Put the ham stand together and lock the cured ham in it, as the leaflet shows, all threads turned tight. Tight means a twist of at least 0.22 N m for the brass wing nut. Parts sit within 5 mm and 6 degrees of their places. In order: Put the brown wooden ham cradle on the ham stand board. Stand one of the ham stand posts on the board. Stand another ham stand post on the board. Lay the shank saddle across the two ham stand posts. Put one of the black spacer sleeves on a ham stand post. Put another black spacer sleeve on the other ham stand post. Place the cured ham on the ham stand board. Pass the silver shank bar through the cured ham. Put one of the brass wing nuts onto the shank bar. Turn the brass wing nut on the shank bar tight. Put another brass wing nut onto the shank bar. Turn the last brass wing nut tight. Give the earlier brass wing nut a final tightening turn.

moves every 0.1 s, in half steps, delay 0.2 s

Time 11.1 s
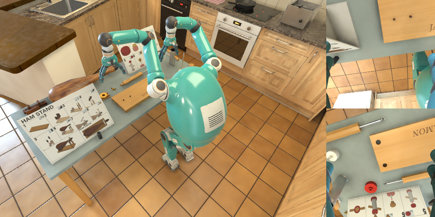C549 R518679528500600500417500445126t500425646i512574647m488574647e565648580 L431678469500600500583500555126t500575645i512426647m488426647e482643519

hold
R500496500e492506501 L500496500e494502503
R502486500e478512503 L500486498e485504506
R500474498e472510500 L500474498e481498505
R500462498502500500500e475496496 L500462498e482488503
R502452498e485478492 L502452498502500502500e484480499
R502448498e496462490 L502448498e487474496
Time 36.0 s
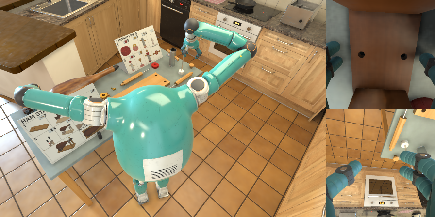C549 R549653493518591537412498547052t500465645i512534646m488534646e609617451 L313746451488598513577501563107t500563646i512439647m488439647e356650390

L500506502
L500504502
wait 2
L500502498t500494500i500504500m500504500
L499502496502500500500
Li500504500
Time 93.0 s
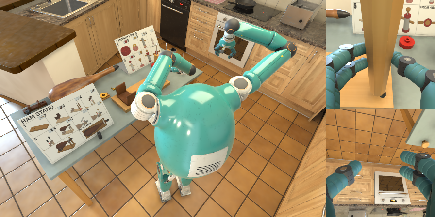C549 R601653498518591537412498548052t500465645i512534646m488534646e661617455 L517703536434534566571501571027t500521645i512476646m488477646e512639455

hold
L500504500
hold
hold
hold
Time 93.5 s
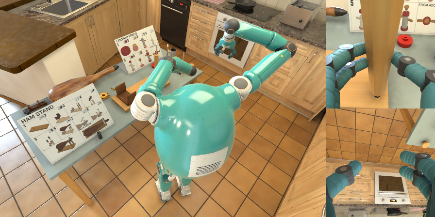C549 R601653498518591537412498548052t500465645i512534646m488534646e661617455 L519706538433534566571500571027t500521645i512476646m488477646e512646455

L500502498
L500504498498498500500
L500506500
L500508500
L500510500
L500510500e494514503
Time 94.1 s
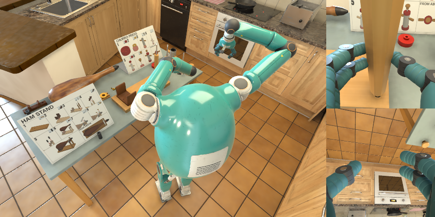C549 R601653498518591537412498548052t500465645i512534646m488534646e661617455 L519708538433535565570501571027t500521645i512476646m488477646e513647455

L500512500e492516503
L500512500e496514501
L500508500e500512500
L500510498e498512498
L500512498
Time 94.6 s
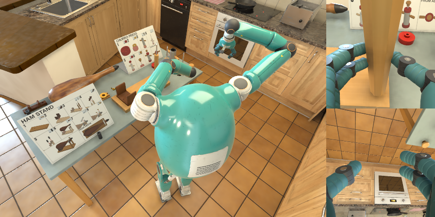C549 R601653498518591537412498548052t500465645i512534646m488534646e661617455 L519711538433534565570501571027t500521645i512476646m488477646e512650456

L500512500
L500512500
L502510500
L502510500
L500510500
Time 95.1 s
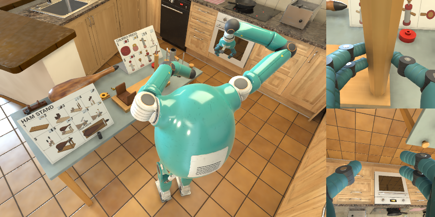C549 R601653498518591537412498548052t500465645i512534646m488534646e661617455 L519714538433535565570501571027t500521645i512476646m488477646e512654455

L500514500
L500500500
hold
L498500502500500500500
hold
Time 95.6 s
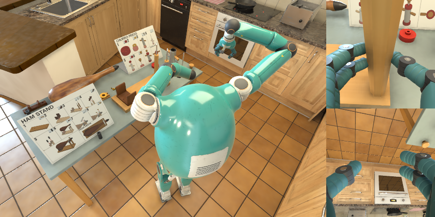C549 R601653497518591537412498548052t500465645i512534646m488534646e661617455 L519715537433534566570501571027t500521645i512476646m488477646e513655455

Lt500479492m500520493
hold
Lt500485495i500514495m500514495
Lt500495499i500504499m500504499
Lt500501500i500499500m500499500
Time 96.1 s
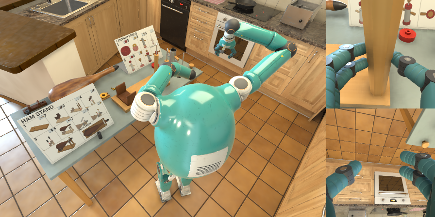C549 R601653498518591537412498548052t500465645i512534646m488534646e661617455 L519715538433534566570501571027t500521645i512477646m488477646e513655455

Lt500502499i500498500m500498500
Lt500503499i500497500m500497500
Lt500505500i500496500m500496500
Lt500511500i500490500m500490500
Li500492500
Lt500507500i500495500m500495500
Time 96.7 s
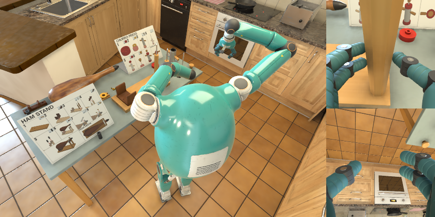C549 R601653498518591537412498548052t500465645i512534646m488534646e661617455 L519715538433534566570501571037t500526645i512472647m488472646e513655455

Li500499500
hold
hold
L517490481
L537480462t500495500i500504500m500504500
L542464443t500498500i500502500m500502500
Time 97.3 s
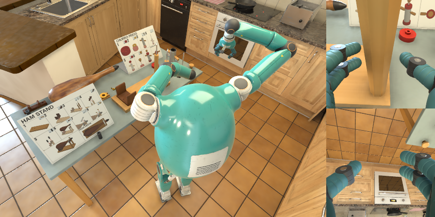C549 R601653498518591537412498548052t500465645i512534646m488534646e661617455 L519714537433534566570501571052t500535645i512466647m488466646e513654455

L539454425t500494499i500505499m500505499
L526444419t500501500i500500499m500501500
L515444417i500499500m500500501
L511442415
L509442416m500499500e502426486
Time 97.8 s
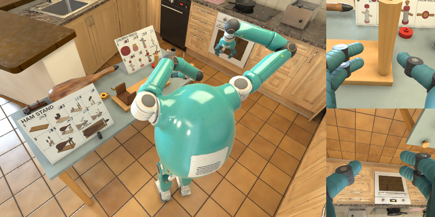C549 R602653498518591537412498548052t500465645i512534646m488534646e661617455 L528705521433534566570500571044t500531645i512470646m488469646e514640455

L509450428e518426475
L505462444e526436470
L503478469e519460477
hold
hold
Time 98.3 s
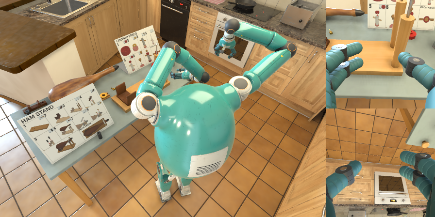C549 R602653497518591537412498548052t500465645i512534646m488534646e661617455 L531690500433534566571500571048t500533645i512468646m488468646e517619449

L498500502
hold
hold
hold
B499503499
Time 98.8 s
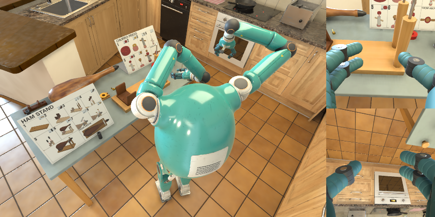C549 R601653498518591537412498548052t500465645i512534646m488534646e661617455 L531690500433534566570501571048t500533645i512468646m488468646e517619449

B499506498
B498510496
B497513495
B497516494
B497518494
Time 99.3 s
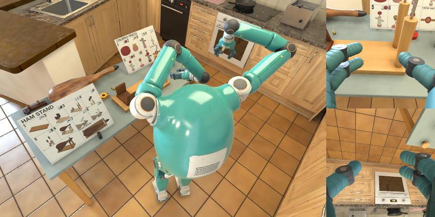C549 R600653496518591537413498549052t500465645i512534646m488534646e659617453 L530690499433534566570501571048t500533645i512468646m488468646e515619448

L500500500 B496521493
B495524491
B495527490
B494529489
B494531489
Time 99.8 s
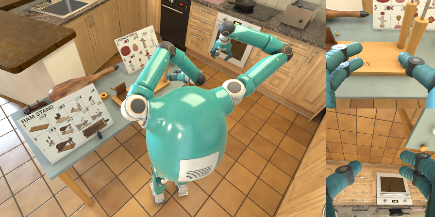C549 R593653490519591536414498551052t500465645i512534646m488534646e651617445 L523690494435534568572501569048t500533645i512468646m488468646e507619443

B494532488
B493534487
B493536487
B493537487
B493538486
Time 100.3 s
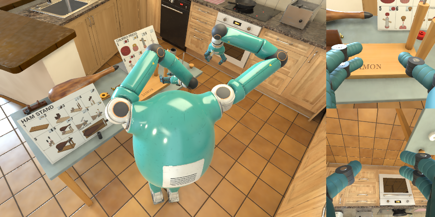C549 R582653480521591536416498555052t500465645i512534646m488534646e638617432 L512690487438534571575501566048t500533645i512468646m488468646e494619437

B493539486
B492539486
B492539486
B493538486
B493538486
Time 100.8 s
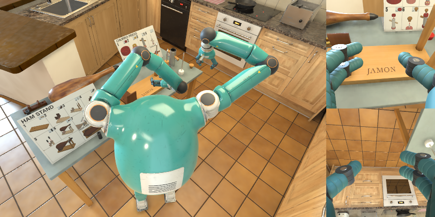C549 R568653468523591534419498559052t500465645i512534646m488534646e621617418 L498690479442534574579501562048t500533645i512468646m488468646e477619430

B493538486
B493537486
B493536487
B493534488
B493532488
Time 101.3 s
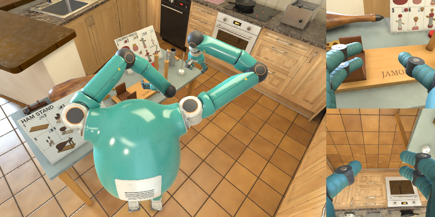C549 R551653456525591533423498564052t500465645i512534646m488534646e600617402 L483690471446534577582501557048t500533645i512468646m488468646e458619423

B494530488
B495528490
B495526491
B495523492
B496520492
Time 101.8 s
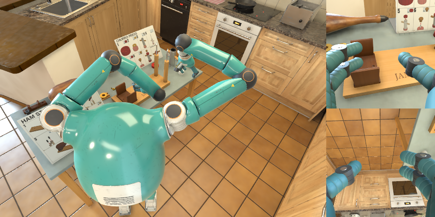C549 R539653448526591532426498567052t500465645i512534646m488534646e586617392 L471690466450534579585501553048t500533645i512468646m488468646e444619419

B497518493
B497515494
B497512496
B498509497
B499505498
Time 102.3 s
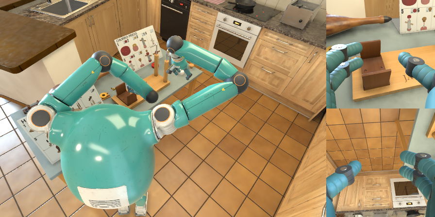C549 R531653443527591531428498569052t500465645i512534646m488534646e577617386 L464690463452534581586501551048t500533645i512468646m488468646e437619417

hold
hold
hold
hold
hold
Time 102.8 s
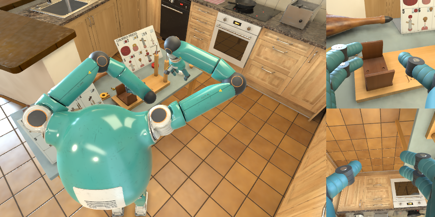C549 R530653442527591531428498569052t500465645i512534646m488534646e576617386 L463690463452534581586501551048t500533645i512468646m488468646e436619417

L470484501494506501500
L440468503486512502500
L412452506480516501500
L395444504476520502500
L387442504474522504500
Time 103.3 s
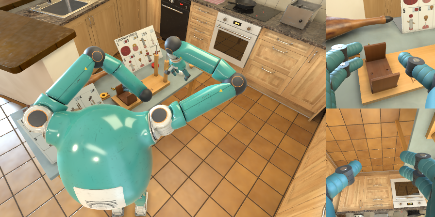C549 R530653442527591531428498569052t500465645i512534646m488534646e576617386 L456687463455537581588504547048t500533645i512468646m488468646e429612419

L386444506474522504500
L384452506474522504500e327440470
L380462507474522504500e323456453
L378470507472524502500e318482439
L376480507472524502500e321506429
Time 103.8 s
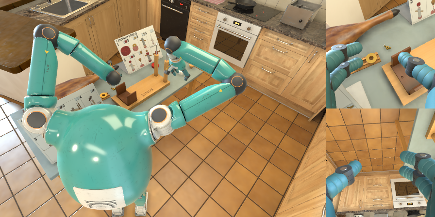C549 R530653442527591531428498569052t500465645i512534646m488534646e576617386 L423671464472557577596516522048t500533645i512468646m488468646e376589413

L373488506472524504500e331526419
L373496506472526504500
L374496508472526504500e363566412
L374500510470526505500
L374500510472526504500
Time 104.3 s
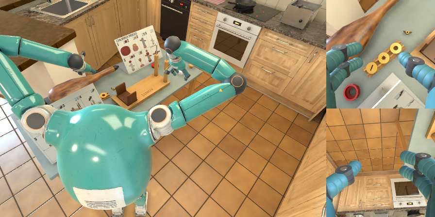C549 R530653442527591531428498569052t500465645i512534646m488534646e576617385 L389667465487575565597522494048t500533645i512468646m488468646e332598390

L374496510472526504500
L374502508472526504500
L376510509472526504500
L380526509473526506500
L384542508475526506500
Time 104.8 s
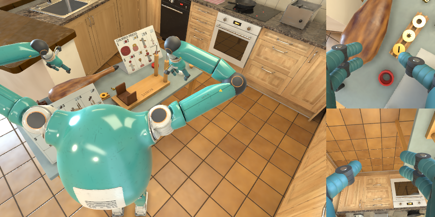C549 R530653442527591531428498569052t500465645i512534646m488534646e576617385 L354668467498590544592519466048t500533645i512468646m488468646e317612376

L394564507479522505500
L406578507481520505500
L416590507483518505500
L422598506483516505500
L426600504485514504500
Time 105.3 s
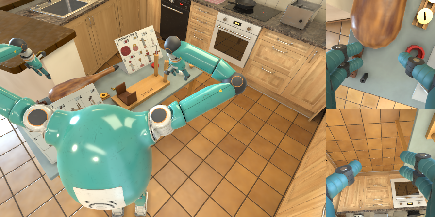C549 R530653442527591531428498569052t500465645i512534646m488534646e576617385 L327682468501597524583513446048t500533645i512468646m488468646e317616379

L426598504484514502500
L424598506484516502500
L426598506485516504500
L436582504488512504500
L452560503492510503500
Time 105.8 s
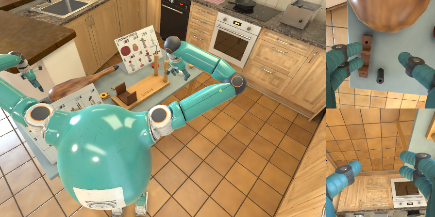C549 R530653442527591531428498569052t500465645i512534646m488534646e576617385 L306709469502600508574504433048t500533645i512468646m488468646e320626395

L474534502496506503500
hold
hold
hold
L489518494
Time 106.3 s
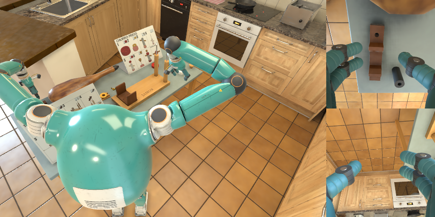C549 R530653442527591531428498569052t500465645i512534646m488534646e576617385 L296723469500600500569500427048t500533645i512468646m488468646e323638404

L480538489498500500500
L473558486498502500500
L472568486
L478564489
L489556494
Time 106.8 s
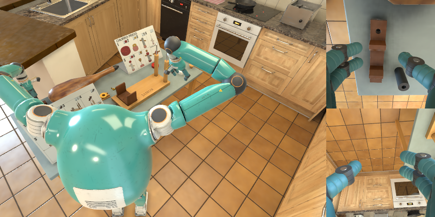C549 R530653442527591531428498569052t500465645i512534646m488534646e576617386 L292733467500600499568499427048t500533645i512468646m488468646e323647406

L496540499
L498526500500500502500
hold
hold
hold
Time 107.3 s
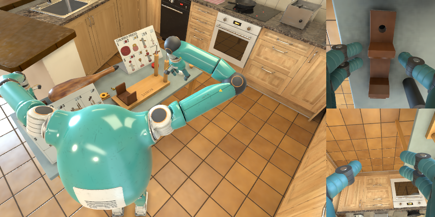C549 R530653442527591531428498569052t500465645i512534646m488534646e576617385 L289744465500600499568500427048t500533645i512468646m488468646e324654407

hold
L502506500502502500500t500496500i500504500m500504500
L502510502i500505500m500505500
L502508502t500496500
Lt500496500i500505500m500505500
L500500500t500496500i500505500m500505500
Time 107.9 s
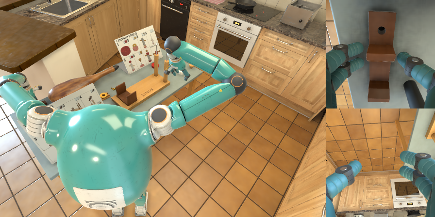C549 R530653442527591531428498569052t500465645i512534646m488534646e576617386 L289746465500600500567500426043t500530645i512470646m488470646e324655407

Lt500496500
Lt500496500i500505500m500504500
Lt500496500i500505500m500504500
Lt500496500m500504500
Lt500499500i500500501m500504500
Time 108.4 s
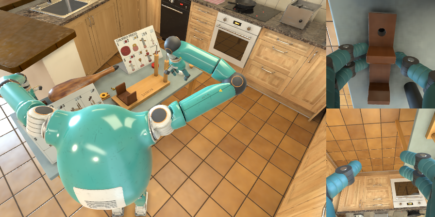C549 R530653442527591531428498569052t500465645i512534646m488534646e576617386 L290746466500600500567500426030t500524645i512477646m488477646e324655407

Lt500496499i500503499m500503499
Lt500487496i500510497m500509497
Lt500479491i500517493m500515494
L500492500t500477490i500518493m500517494
L500480500i500519493m500518493
L500462500m500518494
L500446500
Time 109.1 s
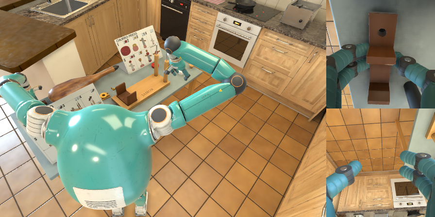C549 R530653442527591531428498569052t500465645i512534646m488534646e576617386 L290745466500600500567500426024t500521645i512480646m488480646e324655407

L500420500e490440487
L502398500e489430483
L504388501500498498500e493434479
L510388502500496498500
L538402512498482498500
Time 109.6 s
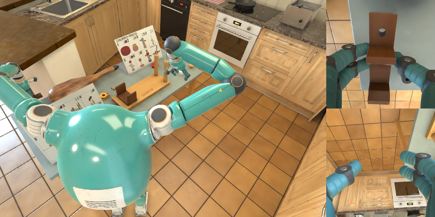C549 R530653442527591531428498569052t500465645i512534646m488534646e576617386 L290724466500600501567501426024t500521645i512480646m488480646e321641403

L570422519498466500500
L589434525500456500500
L595440528500452500500
L595444528498450500500e524458512
L600444529500450500500
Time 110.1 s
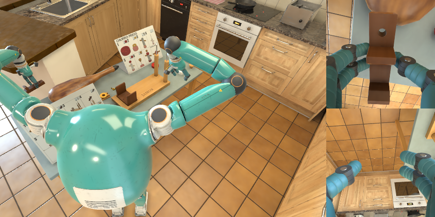C549 R530653442527591531428498569052t500465645i512534646m488534646e576617386 L308699471500600501587501451024t500521645i512480646m488480646e323624399

L600444529500450500500e525472516
L597442527500450500500
L597444527500448498500
L597446527500448498500
L600444529498448500500
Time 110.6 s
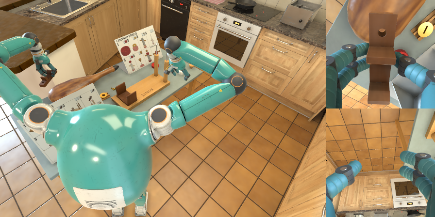C549 R530653442527591531428498569052t500465645i512534646m488534646e576617385 L332685478499600502600501491024t500521645i512480646m488480646e329616402

L598442529498450500500
L598444529500450500500e562468535
L597444527500450500500e568466532
L597442527500450500500
L593444528500452500500
